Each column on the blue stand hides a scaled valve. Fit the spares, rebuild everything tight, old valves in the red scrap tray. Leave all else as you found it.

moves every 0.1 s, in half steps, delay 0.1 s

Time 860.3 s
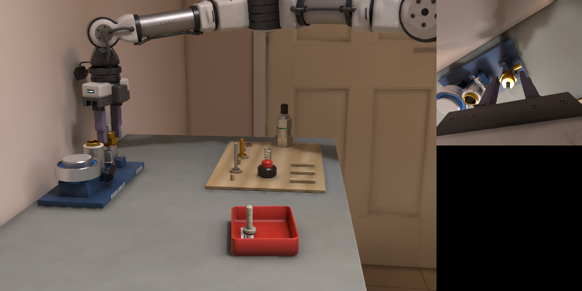C515 R438572531500600500540500591044e526501549

R500500500498622499500
R500500500498622499500
R500500500500622500500e499484497
R498498499501622498500
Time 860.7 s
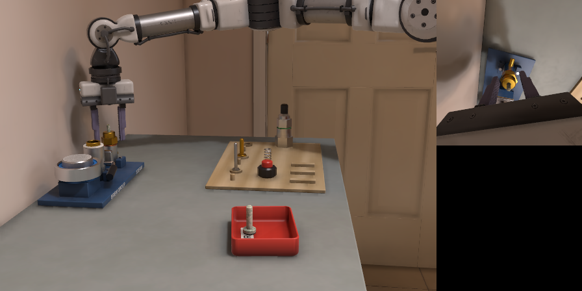C515 R438572531500600500595500531044e526501549

R501500498500614500500
R500498500498576499500
hold
R500500500500506500500
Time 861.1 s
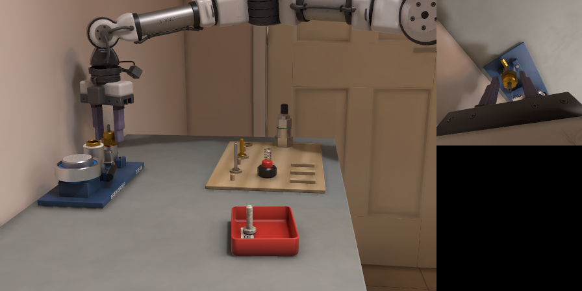C515 R438572531500600500587500451044e526498548

R500502500500500500460
R500500500500500500460
R500500500500498500460
R500500500500498500462
